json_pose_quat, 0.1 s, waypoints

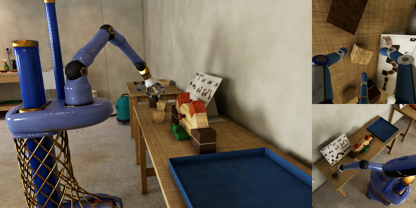R 554 349 111, 46 2 -89, 77 -52 39, 87, tips 0 -52 147, 45 26 146, -44 26 146. Base. Camera 253 -1242 453, 17 96 -24, 98 -18 -3
{"arm": {"position": [0.554, 0.349, 0.111], "rotation": [0.107, 0.844, 0.480, 0.213], "gripper": 0.087, "thumb": [0.000, -0.052, 0.147], "index": [0.045, 0.026, 0.146], "middle": [-0.044, 0.026, 0.146]}, "base": [0.000, 0.000, 0.000]}

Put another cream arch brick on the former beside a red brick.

{"arm": {"position": [0.557, 0.344, 0.101], "thumb": [0.000, -0.050, 0.147]}}
